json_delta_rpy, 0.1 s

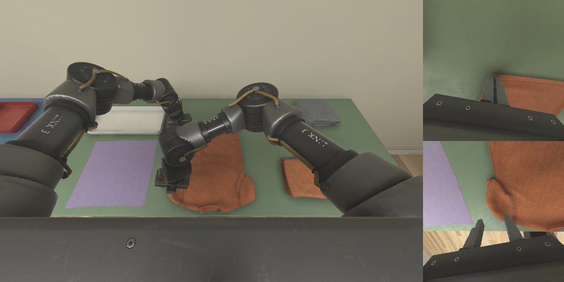R 295 162 88, 0 29 -96, 0 -96 -29, 43. L 606 138 25, 0 -18 -98, 1 -98 18, 3. Base. Head 0 57. Camera 120 0 696, 54 0 -84, 0 -100 0

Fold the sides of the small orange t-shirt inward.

{"right": {"position": {"x": -0.1, "y": 0.7, "z": -1.8}, "rotation": {"roll": -0.2, "pitch": 0.0, "yaw": 0.0}}, "left": {"grip": 0.00}}
